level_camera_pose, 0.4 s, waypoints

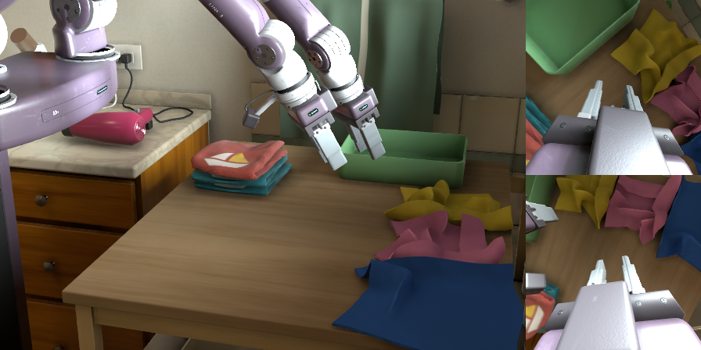R 115 421 1238, 47 88 12, 26 0 -97, 32. L 202 462 1413, 40 90 18, 41 0 -91, 40. Base. Camera 1383, 0 34 94, 100 1 0
R529605560547588512526500403032 L551615603540590518541500409040 B500500500

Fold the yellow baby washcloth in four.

R549618576565575511517500401028 L568625609551584520537500407037
